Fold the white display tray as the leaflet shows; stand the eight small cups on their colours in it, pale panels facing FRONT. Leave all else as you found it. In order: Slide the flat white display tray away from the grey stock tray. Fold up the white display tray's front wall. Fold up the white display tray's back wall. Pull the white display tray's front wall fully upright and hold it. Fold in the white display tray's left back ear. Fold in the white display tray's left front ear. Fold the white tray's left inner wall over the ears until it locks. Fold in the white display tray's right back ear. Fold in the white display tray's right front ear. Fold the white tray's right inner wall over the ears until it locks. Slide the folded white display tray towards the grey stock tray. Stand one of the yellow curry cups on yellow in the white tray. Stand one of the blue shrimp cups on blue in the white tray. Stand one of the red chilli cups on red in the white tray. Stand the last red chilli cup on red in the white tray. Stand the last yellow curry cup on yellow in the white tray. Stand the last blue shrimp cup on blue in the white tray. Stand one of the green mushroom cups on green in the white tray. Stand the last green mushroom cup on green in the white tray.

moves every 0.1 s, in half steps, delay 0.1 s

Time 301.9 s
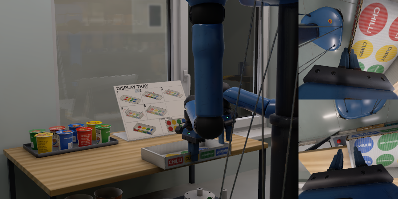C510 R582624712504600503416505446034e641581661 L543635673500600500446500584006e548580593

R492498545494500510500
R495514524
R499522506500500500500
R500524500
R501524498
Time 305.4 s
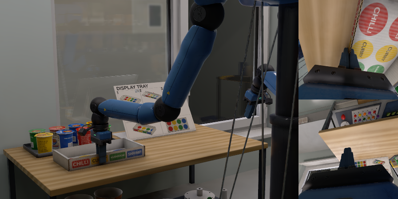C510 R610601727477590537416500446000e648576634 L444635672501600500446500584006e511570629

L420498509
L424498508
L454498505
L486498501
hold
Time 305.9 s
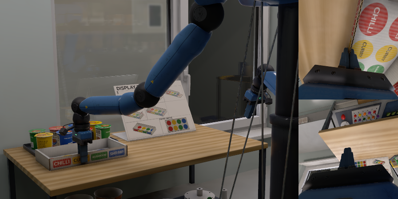C510 R610602727477590537416501446000e648576634 L429635674501600500446500584006e497560635

L502498500
L502498500500500500518
L500500500
hold
hold
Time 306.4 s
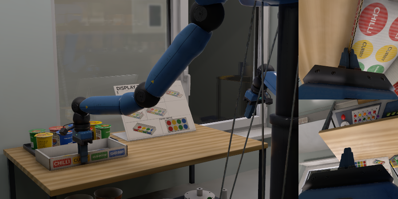C510 R610602727477590537416501446000e648576634 L430635674501600500446500584006e497560635

hold
hold
L502492500
L500458500
L500424500
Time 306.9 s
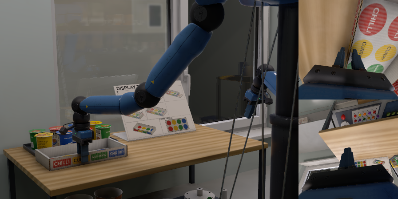C510 R610602727477590537416501446000e648576634 L430631674500600500446500584024e498561634

L504412501500498500500
L513420503500494502500
L520444508503484503500
L525468509505474505500
L527480510506470507500
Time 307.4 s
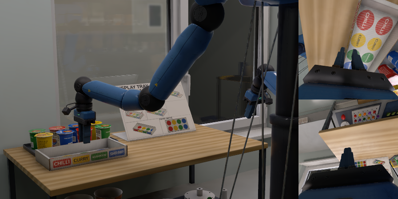C510 R610602727477590537416501446000e648576634 L433614675497600503437496577024e503565633

L527482512506470509500
L518488508505482505500
hold
hold
hold
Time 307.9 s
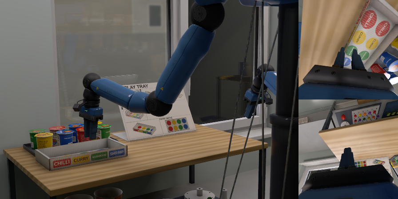C510 R610601727477590537416501446000e648576634 L437611677492600505427491568024e507568631

L500500500
hold
R502494500 L502494500
R502480500e500482498 L502480500e500482500
R500466500e500464498 L500466500e500464500
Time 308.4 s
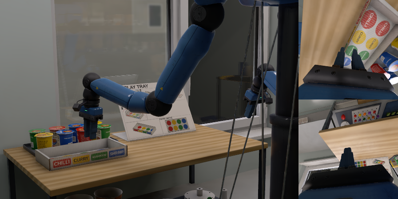C510 R610601727477590537416501446000e648576634 L437610677493600505427491568024e507568631

R500458500e500456498 L500458500e498456500
R500460500e500458498 L500458500e500458500
R500468500e501462498 L500466500e500464500
R500484500e501480498
hold
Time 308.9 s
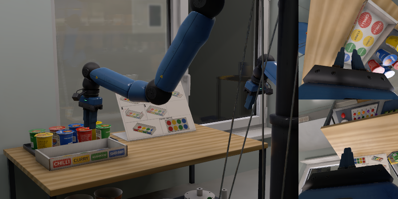C510 R610591727477590537416501446000e648565634 L437600677492600505427491568024e507557631

hold
hold
hold
hold
B499501500
B498503498
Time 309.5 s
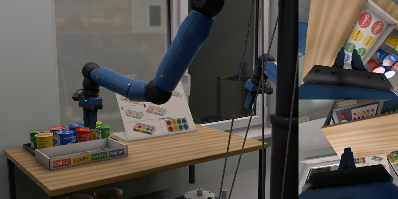C510 R610591727477590537416501446000e648565634 L437600677493600505427491568024e507557631

L500498498 B497506496
B496509495
B495511494
B494513492
B492515491
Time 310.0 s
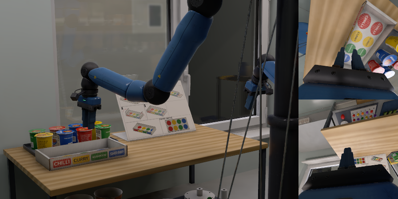C510 R610591722477590537415501448000e645565628 L435600676493600505429491569024e505557628

B491518489
B490520488
B489522487
B488525485
B487527484
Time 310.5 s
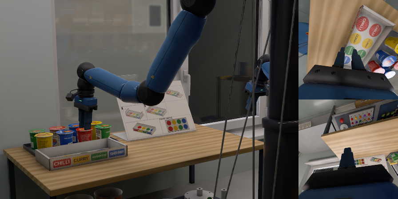C510 R608591711479590538412500452000e639565615 L432600673493600506432491573024e499557622

B486529483
B485531482
B485533480
B484534479
B483536478
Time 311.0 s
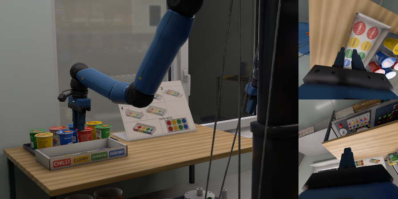C510 R605591696482590540409500458000e630565600 L426600669493600506437491577024e491557615

B481538477
B481539477
B481540476
B480542475
B479543474
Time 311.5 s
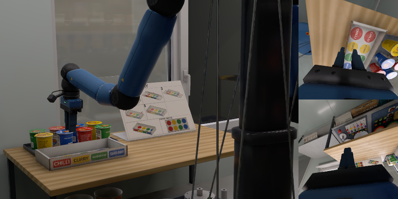C510 R598591673486590541406500467000e613565574 L418600664494600507445491583024e476557603

B479544474
B479545473
B479546473
B478547472
B477547472
